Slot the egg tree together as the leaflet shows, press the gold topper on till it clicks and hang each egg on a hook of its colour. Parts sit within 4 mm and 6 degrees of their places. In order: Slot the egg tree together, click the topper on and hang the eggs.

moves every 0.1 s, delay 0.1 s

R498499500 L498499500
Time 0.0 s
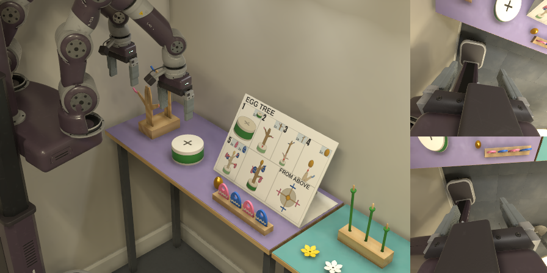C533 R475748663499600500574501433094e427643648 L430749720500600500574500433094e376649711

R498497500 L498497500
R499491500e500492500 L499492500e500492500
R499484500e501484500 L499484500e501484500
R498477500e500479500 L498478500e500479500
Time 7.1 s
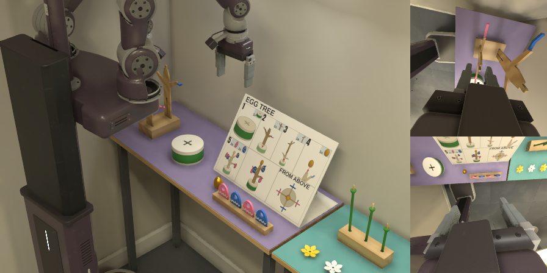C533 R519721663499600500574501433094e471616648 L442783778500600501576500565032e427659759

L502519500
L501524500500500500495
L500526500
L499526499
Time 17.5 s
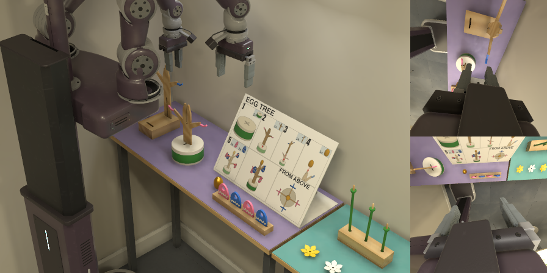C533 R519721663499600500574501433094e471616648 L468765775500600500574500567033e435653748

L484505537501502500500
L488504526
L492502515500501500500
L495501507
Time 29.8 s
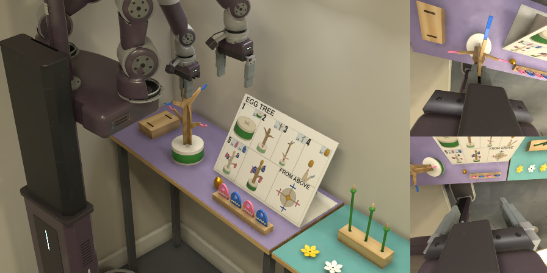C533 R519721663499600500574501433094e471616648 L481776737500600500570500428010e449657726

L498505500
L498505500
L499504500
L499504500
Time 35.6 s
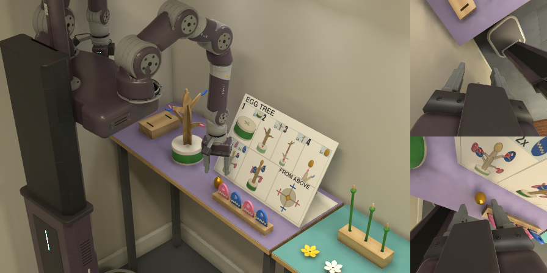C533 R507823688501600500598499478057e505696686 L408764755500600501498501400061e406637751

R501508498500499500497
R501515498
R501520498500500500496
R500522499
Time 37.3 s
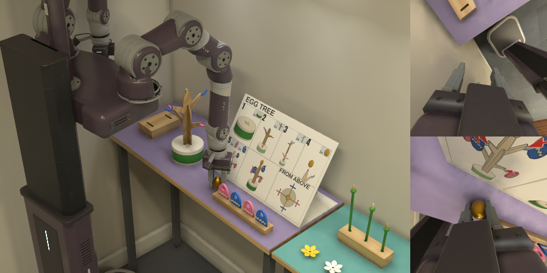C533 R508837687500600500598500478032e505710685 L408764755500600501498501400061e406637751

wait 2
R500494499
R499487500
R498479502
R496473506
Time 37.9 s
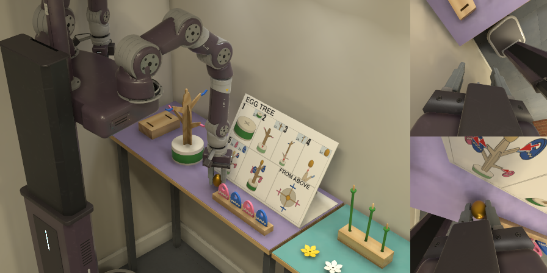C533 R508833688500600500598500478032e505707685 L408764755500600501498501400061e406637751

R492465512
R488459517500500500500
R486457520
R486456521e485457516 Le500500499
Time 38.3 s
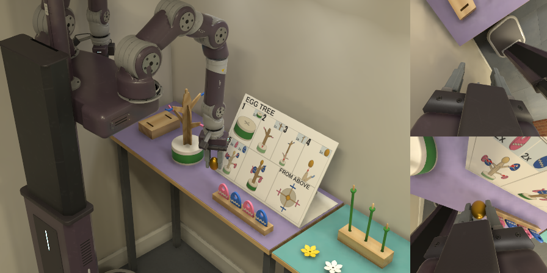C533 R504818693501600500598499478032e502693690 L408764755500600500498500400061e406637751

R486455522e486456516 Le500500498
R486455522501500501500e485456515 Le500500498
R486455523e480458508 Le500500498
R486455523e473460499
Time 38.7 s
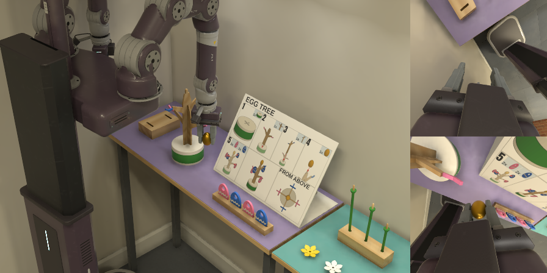C533 R498798703501600501598499478032e495674697 L408764755500600501498501400061e406637750

R486456524
R485456525
R485457526
R485459528
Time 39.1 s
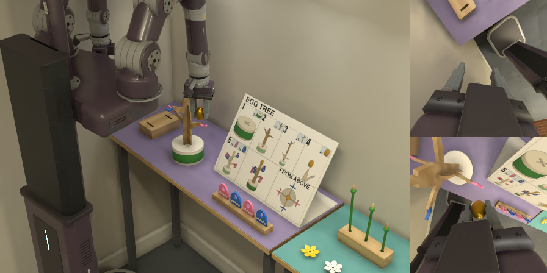C533 R492780713501600501598499478032e484657696 L408764755500600501498501400061e406637750

R484462532e488485498 Le502500504
R483467534
R483476535
R483486533
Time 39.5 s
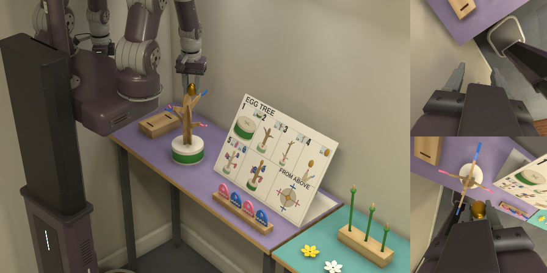C533 R486765727501600500598499478032e474646696 L408764755500600500498500400061e406637751

R487494525
R492498516500500501500
R497500507
hold
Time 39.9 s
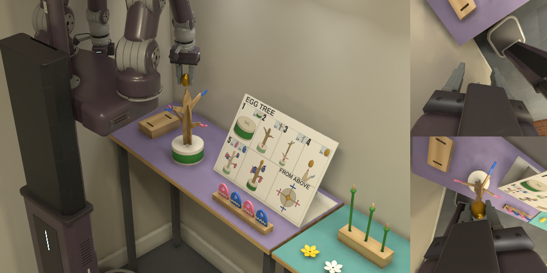C533 R481763737500600500598500478032e470647700 L408764755500600500498500400061e406637751

hold
hold
hold
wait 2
R500497496
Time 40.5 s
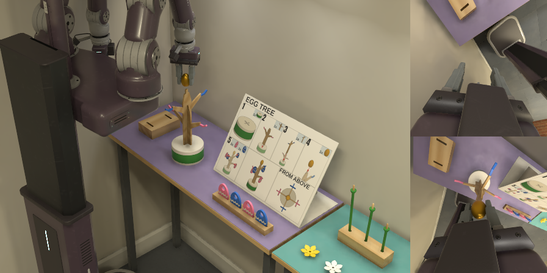C533 R481763737500600500598500478032e470648700 L408764755500600500498500400061e406637751

R500496494
R501500493
R501504494
R500504496
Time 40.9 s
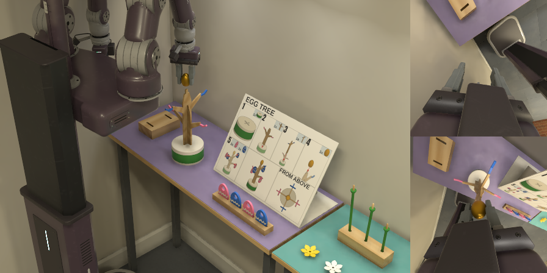C533 R481762736500600500598500478032e470647699 L408764755500600500498500400061e406637751

hold
hold
hold
hold
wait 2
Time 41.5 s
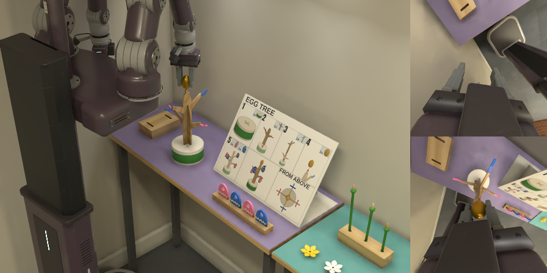C533 R481763735500600500598500478032e470647699 L408764755500600500498500400061e406637751

R500500499
R500502499
R500503499
R500504498
R500505498
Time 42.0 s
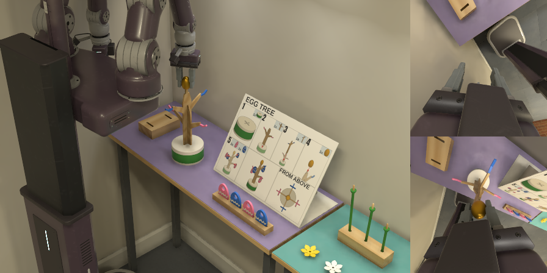C533 R481765735500600500598500478032e470648700 L408764755500600500498500400061e406637751

R500505499
R500505499
R500505499
R500504499
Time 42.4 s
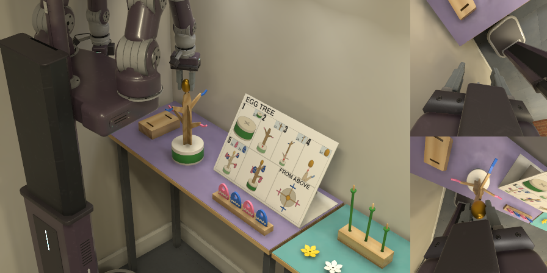C533 R481767735500600500598500478032e471650701 L408764755500600500498500400061e406637751

R500504499
R500505498
R499505498
R499505499
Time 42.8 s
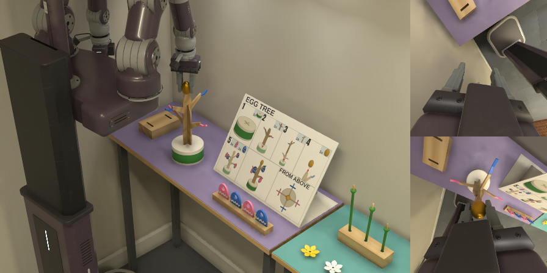C533 R481769735500600500598500478032e471652702 L408764755500600500498500400061e406637751

R500507498
R500509497
R500510498
R501499499500500500500
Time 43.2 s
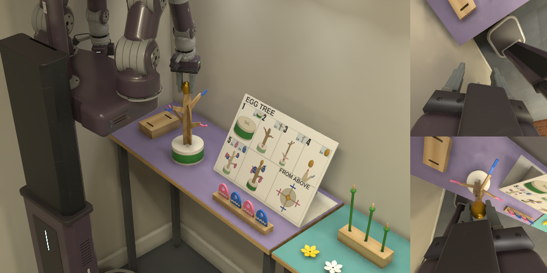C533 R481770735500600501598500478032e471652702 L407764755500600501498501400061e406637751

R500498498
hold
hold
hold
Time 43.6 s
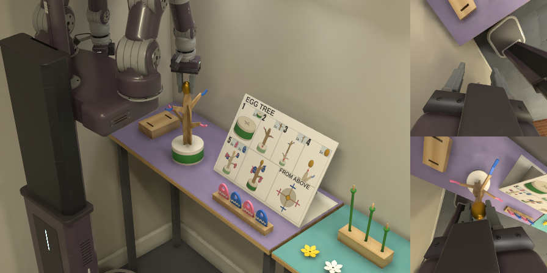C533 R481770736500600500598500478032e471652702 L408764755500600500498500400061e406637751

hold
hold
R500499499499500500520
R500499498
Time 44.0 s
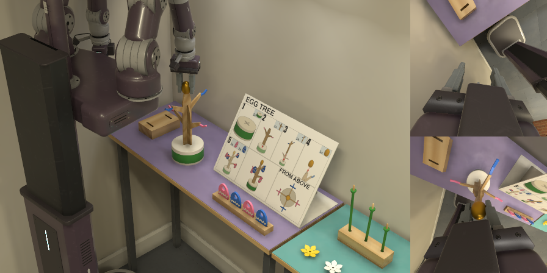C533 R481770735500600500598500478033e471652702 L408764755500600500498500400061e406637751

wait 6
R500499498
hold
hold
R500493498
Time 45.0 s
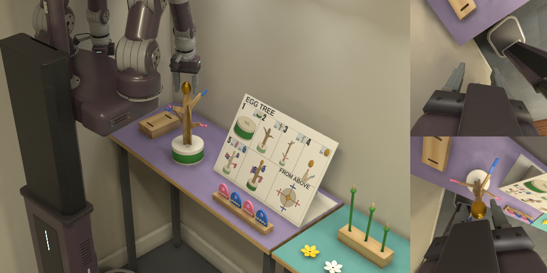C533 R481770735500600500598500478052e471652702 L408764755500600500498500400061e406637751

R500485498500500500497
R500474496500498500500
R500468492499495500483
R501474481498489500500
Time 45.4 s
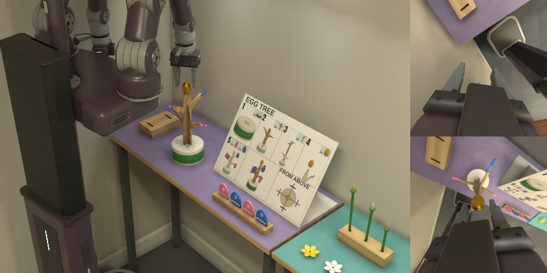C533 R481762734500600500598500480036e470647699 L408764755500600500498500400061e406637751

R502486470498483500494
R507505462498480500500
R512521460499480500500
R515532461499483500500
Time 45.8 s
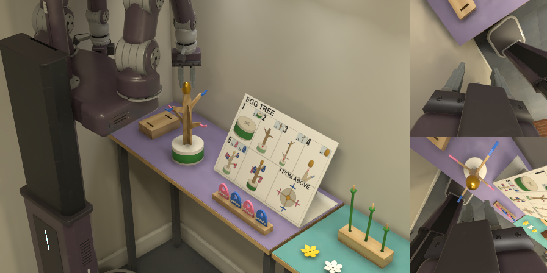C533 R483760721501600498600500505028e471640692 L407764755500600500498500400061e406637751

R517537462500485500500
R517539463500486500500
R517539463500486499500
R516539463501486499500
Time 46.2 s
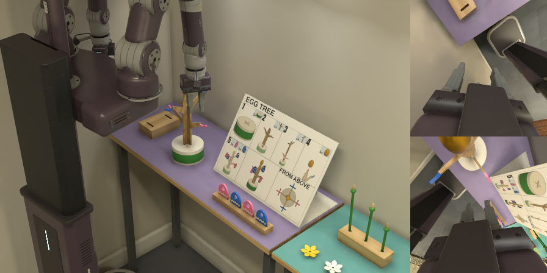C533 R491776706500600498596501528028e481649692 L408764755500600500498500400061e406637751

R516539463501486500500
R517539464501487500500
R518539465501487499500
R518539466500488499500
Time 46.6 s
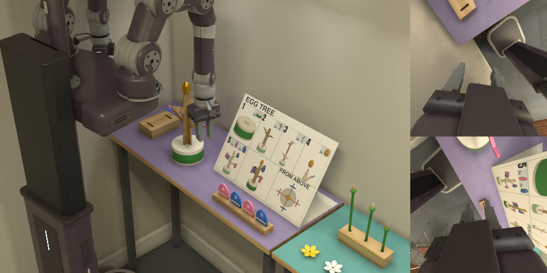C533 R498793690499600500588501547028e492664686 L408764755500600500498500400061e406637751

R518539467500488499500
R518538469500489498500
R516534473500491498500
R512524480500494499500
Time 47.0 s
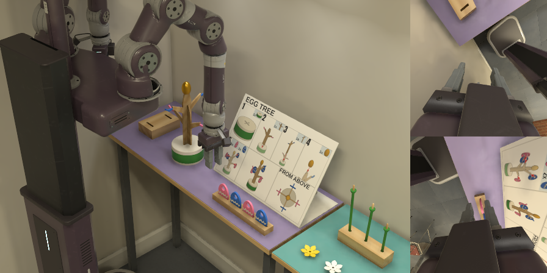C533 R505810677500600500579500561028e498682673 L408764755500600500498500400061e406637751

R508514488500496499500
R504506495
R501501498
hold
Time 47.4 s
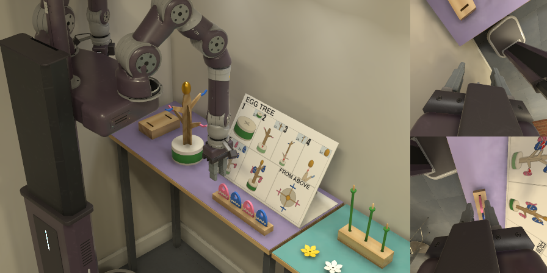C533 R508816672500600500576500565028e500689668 L408764755500600501498501400061e406637751

hold
hold
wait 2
R499499500
R499499501
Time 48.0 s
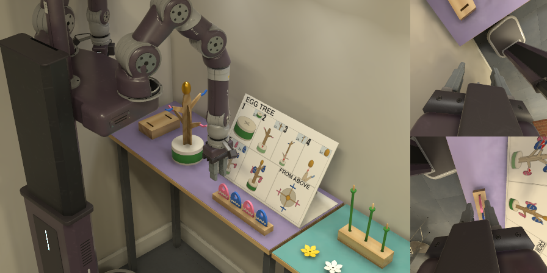C533 R508816672500600500576500565028e500690668 L408764755500600501498501400061e406637751

hold
hold
hold
R500504499
R501510498500500500495
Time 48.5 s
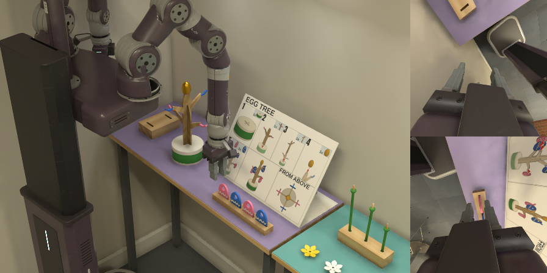C533 R508816673500600500576500565028e500689668 L408764755500600501498501400061e406637751

R501517498
R501520499500500499497
R500517499
R499512499
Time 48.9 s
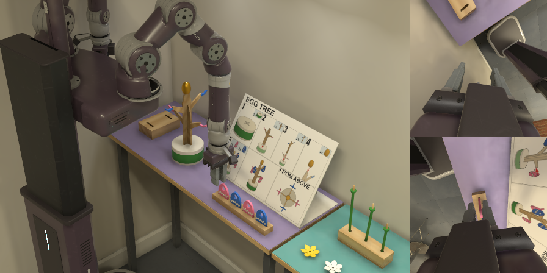C533 R508823672500600500576500565020e500696668 L408764755500600501498501400061e406637751

R499506500
R500501500500500500500
hold
R500499499500500500480
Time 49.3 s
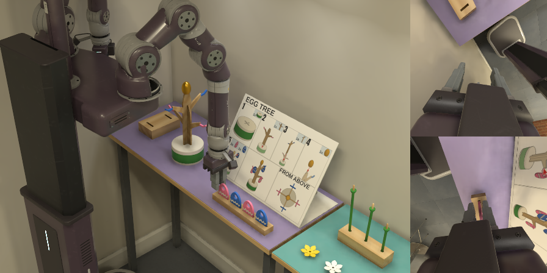C533 R508826672501600500576500565020e500700668 L408764755500600501498501400061e406637751

hold
R499499500
hold
hold
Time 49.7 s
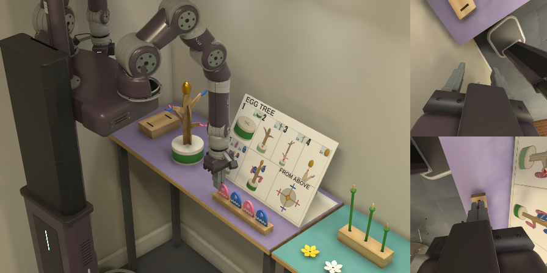C533 R508826672500600500576500565005e500700668 L408764755500600501498501400061e406637751

hold
R499493499
R499486500
R496479502500498499500
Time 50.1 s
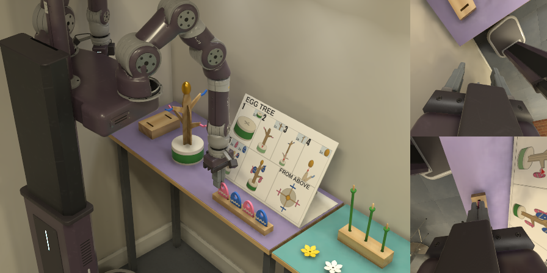C533 R508824673501600500576500565005e500699668 L408764755500600501498500400061e406637751

R491473506499495499500
R485466512498490498500
R478462518497485498500
R474460521496483497500
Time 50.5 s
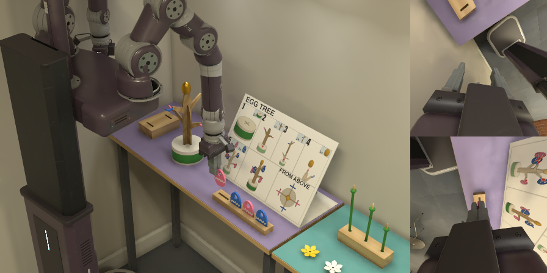C533 R504812676504600498568499573005e493688669 L408764755500600500498500400061e406637751

R473459521496483497500e473460520 Le500500499
R472459521497482497500
R475459523499482496500
R473459521498482497500
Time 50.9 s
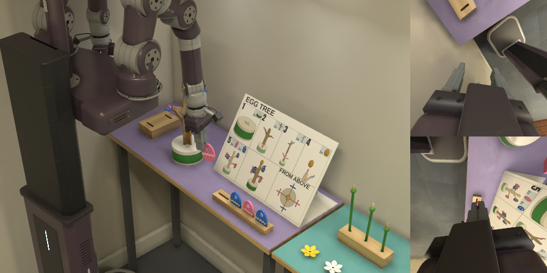C533 R493794686511599495547499588005e479671675 L408765755500600500498500400061e406637751

R474460522498482497500
R473462525498481497500
R472463528499479497500
R471466531499478498500
